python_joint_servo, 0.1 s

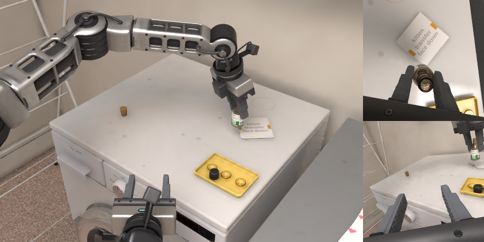R joints 28 5 -53 109 -120 40 -27, 348 201 98, 12 99 -9, 99 -12 0, 56. L joints 111 51 -119 64 -82 70 34, 586 438 92, 28 11 -95, 38 -92 0, 31. Torso joints 341. Camera 349 -382 667, 9 80 -59, 99 -11 0
right.servo_j([0.488, 0.086, -0.919, 1.908, -2.097, 0.694, -0.463])
right.gripper.move(0.056)
left.servo_j([1.944, 0.890, -2.076, 1.124, -1.436, 1.228, 0.589])
left.gripper.move(0.031)
torso.move(0.341)

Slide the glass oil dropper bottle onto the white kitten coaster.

right.servo_j([0.488, 0.086, -0.920, 1.908, -2.095, 0.694, -0.465])
left.servo_j([1.830, 0.754, -2.032, 0.804, -1.369, 1.215, 0.426])
left.gripper.move(0.021)
